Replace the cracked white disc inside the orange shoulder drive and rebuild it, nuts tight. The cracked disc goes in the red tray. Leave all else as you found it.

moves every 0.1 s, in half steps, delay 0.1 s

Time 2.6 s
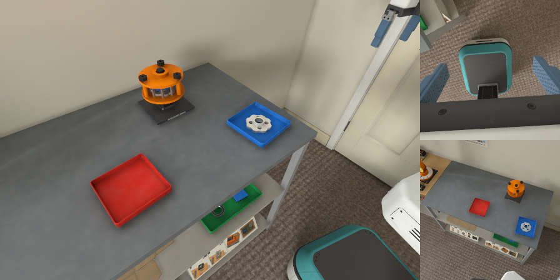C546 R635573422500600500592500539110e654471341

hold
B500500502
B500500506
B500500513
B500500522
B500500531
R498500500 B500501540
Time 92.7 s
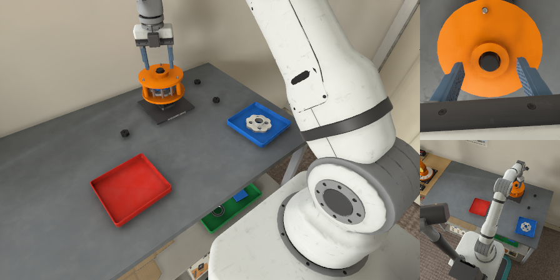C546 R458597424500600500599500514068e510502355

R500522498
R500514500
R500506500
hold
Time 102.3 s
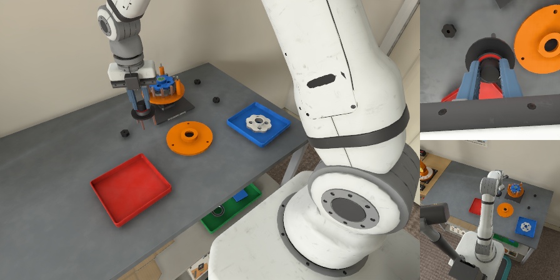C546 R451607380500600501599500517024e507489334

R500552498
R500532500500500500514
R500514500
hold
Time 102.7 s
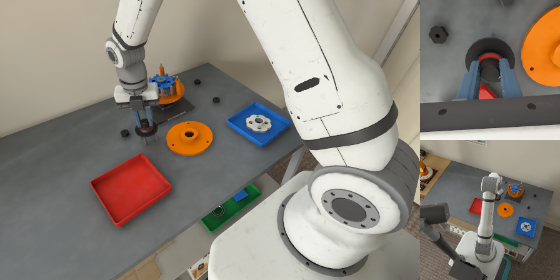C546 R451620379500600500599500517024e501495338

hold
hold
hold
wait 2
R500476500
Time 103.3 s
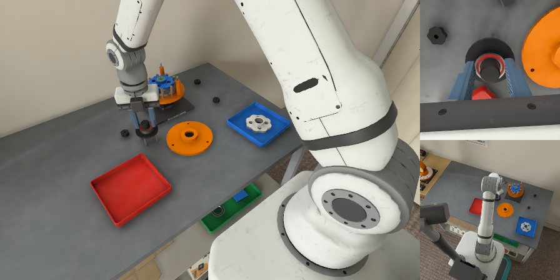C546 R451620379500600500599500517038e501495338

R500450500500500500511
R501420504
R505410515
R508414549
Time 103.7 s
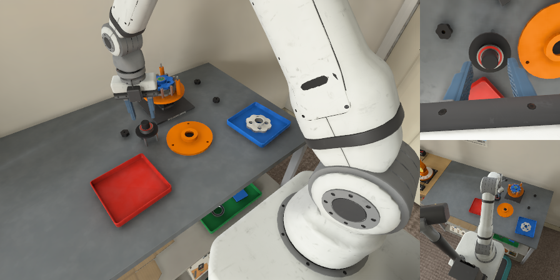C546 R451609379500600501599500517049e505491335

R513432583
R516458614
R519480631
R520494635
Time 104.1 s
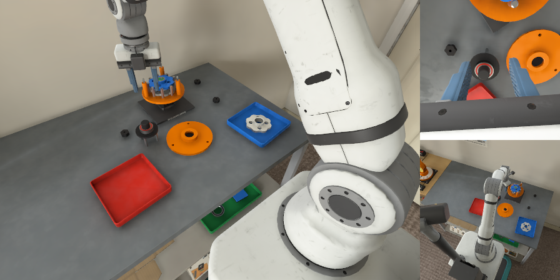C546 R453597397500600500599500517049e510489339

R519500629
R517504604
R513506574
R508504539
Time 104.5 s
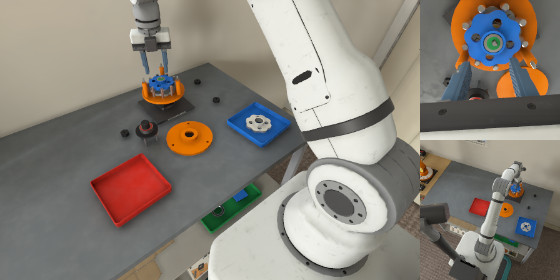C546 R457597420500600500599500517049e509499353

hold
R500498500
hold
hold
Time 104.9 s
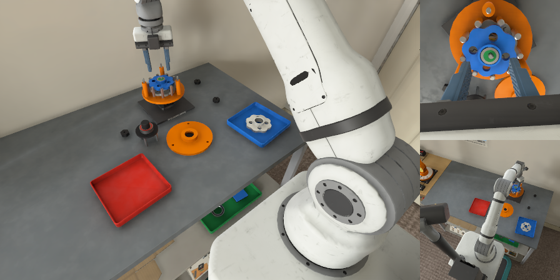C546 R457597424500600500599500517049e509502355

R500518500
R498536500
R498548500
R500542500
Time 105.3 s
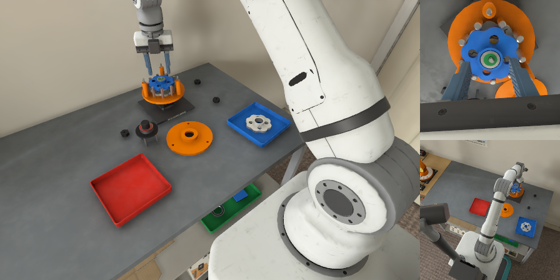C546 R457603424500600500599500517049e508504357

R502532498
R500524498
R500514500
R500504500
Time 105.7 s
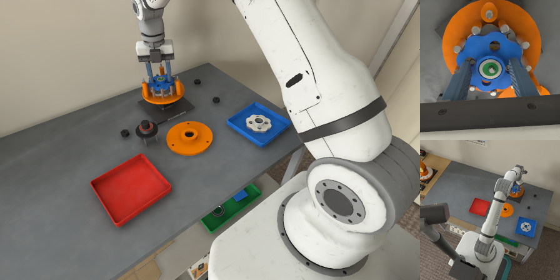C546 R457608424500600500599500517049e507506358

R500500500500498500477
hold
hold
hold
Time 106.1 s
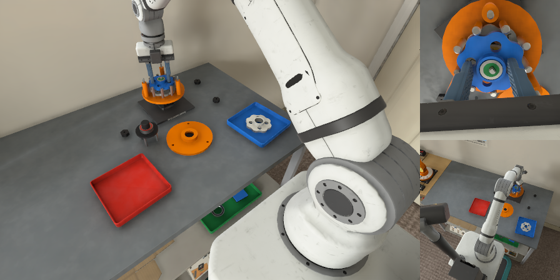C546 R457608424500600500598500518040e507506358

hold
hold
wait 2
R500484500
R500466500
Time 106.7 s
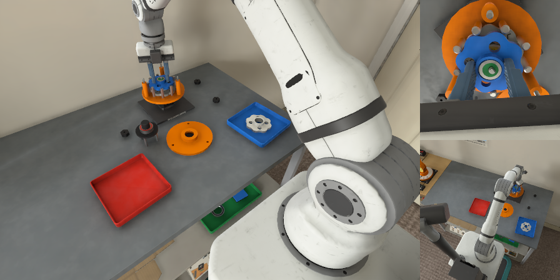C546 R457608424500600500598500518036e507506358

R500444500
R498436500
R496434499
R487438493
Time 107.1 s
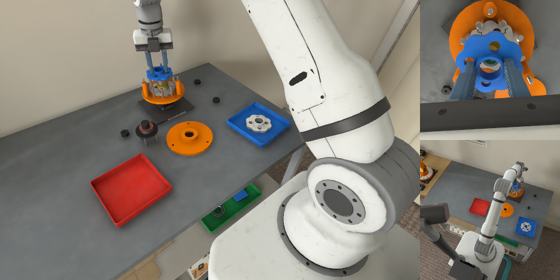C546 R457598424500600500598500518036e509503356

R460452479
R426466464
R394484451
R379498443
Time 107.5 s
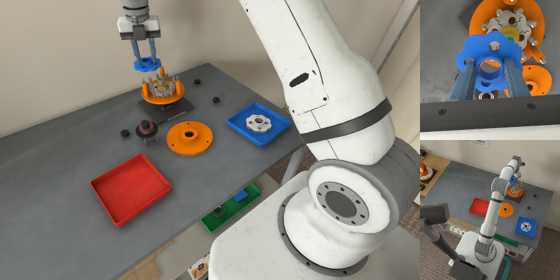C546 R447589419500600500598499518036e507501352

R381528444
R394558449
R418596462
R440620473
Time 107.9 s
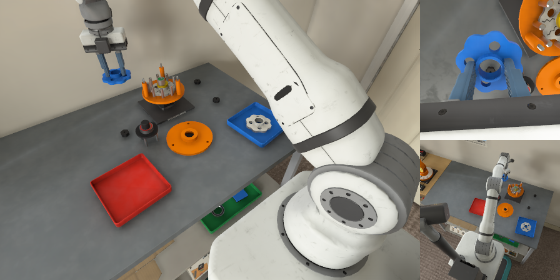C546 R423599407501600500598499518036e491513349

R465636482
R480634490
R491614496
R496588499
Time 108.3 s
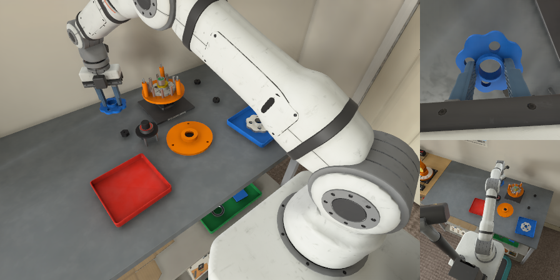C546 R417622404501600500598499518036e485524351

R500556500
R502534500500500502513
R502516500
hold
